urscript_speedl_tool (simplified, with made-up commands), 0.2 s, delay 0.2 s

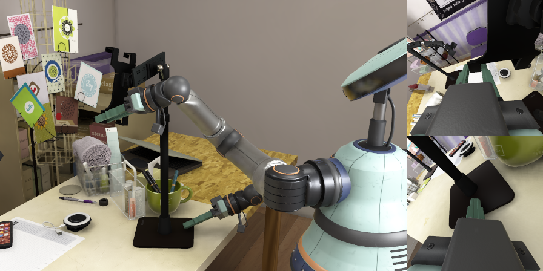R -34 781 1383, -90 44 -9, 21 60 77, 0. L -256 394 1255, -86 44 26, 42 32 85, 26. Camera 805, 1 33 94, 100 -2 0

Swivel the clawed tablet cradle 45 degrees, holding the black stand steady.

right: speedl(in_tool([0.000, 0.000, 0.000, 0.00, 0.00, 0.00]), a=5)
right: rq_move(254)
left: speedl(in_tool([0.010, -0.020, -0.007, 0.11, 0.01, 0.20]), a=5)
left: rq_move(203)
